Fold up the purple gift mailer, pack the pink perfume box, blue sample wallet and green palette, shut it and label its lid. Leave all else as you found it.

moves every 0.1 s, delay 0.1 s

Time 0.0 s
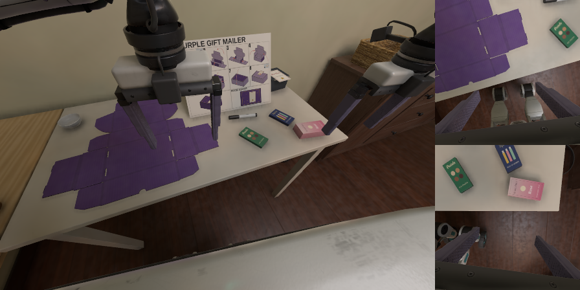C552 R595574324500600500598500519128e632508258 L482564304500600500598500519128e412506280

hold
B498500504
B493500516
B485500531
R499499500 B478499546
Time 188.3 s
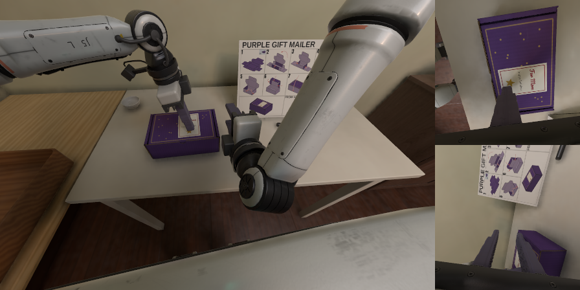C552 R510568335487525596503597475040e551491301 L479586336517599503486500599000e411516283

L462469494499501500531
L457476493
L453481491
L451483491
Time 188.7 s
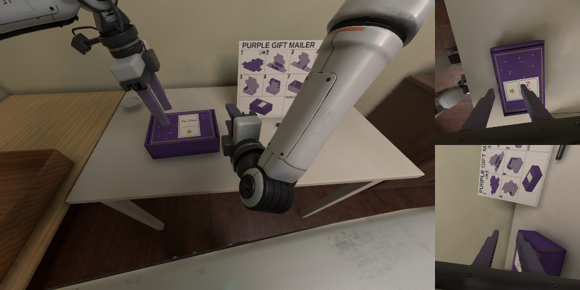C552 R510569335487525596503597475040e551491301 L461570333517598502487500599060e400510275

L454485492500500500500
L472492495
L491498498
hold
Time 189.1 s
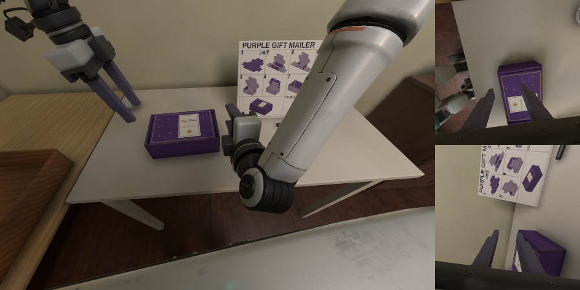C552 R510568335487525596503597475040e551491302 L444564330518598503487500599060e390510266

hold
hold
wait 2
R499500501
hold
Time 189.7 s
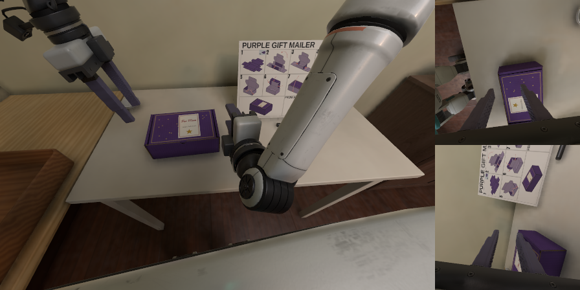C552 R510568335487525596503597475040e551491301 L443564329517598502487500599060e390510266

R500500500
hold
hold
hold
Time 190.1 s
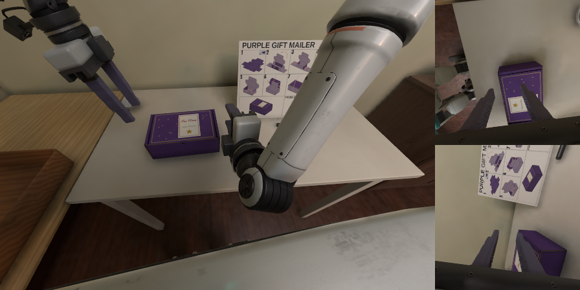C552 R510568335487525596503597475040e551491301 L443564330517598502487500599060e390510266

hold
hold
hold
hold
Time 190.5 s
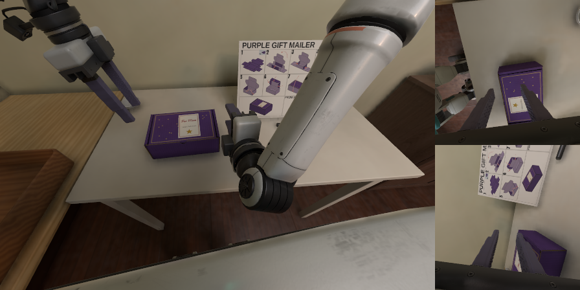C552 R510568335487525596503597475040e551491301 L443564330517598502487500599060e390510266

done
